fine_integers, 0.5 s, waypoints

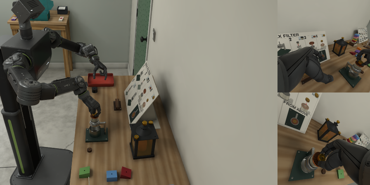R 478 -222 170, -3 2 -100, 95 -30 -3, 16, tips 12 26 104, 20 56 105, 5 54 105, -8 35 48, -18 34 44. L 460 28 253, 0 -71 -71, -100 0 0, 37, tips 12 -5 105, 13 -73 106, 6 -37 62, -8 -33 55, -18 -32 50. Base. Camera 763 -1342 1096, -3 83 -56, 99 9 7
47805,-22154,16957,-25065,-18409,122,1616,1189,2611,10395,2010,5575,10509,525,5399,10479,-822,3477,4808,-1804,3372,4380,46008,2770,25310,17638,-17587,7300,3732,1231,-522,10459,1263,-7342,10565,551,-3686,6198,-810,-3347,5530,-1763,-3238,5037,0,0,0

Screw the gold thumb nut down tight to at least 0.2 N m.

47987,-21937,16957,-31351,-850,-2,162,1611,4117,9890,1883,4780,10305,492,4514,10137,-827,3488,4779,-1804,3473,4279,45991,2969,25310,17633,-17581,7292,3802,1227,-528,10460,1267,-7356,10565,552,-3686,6208,-799,-3344,5533,-1740,-3237,5044,2,3,2
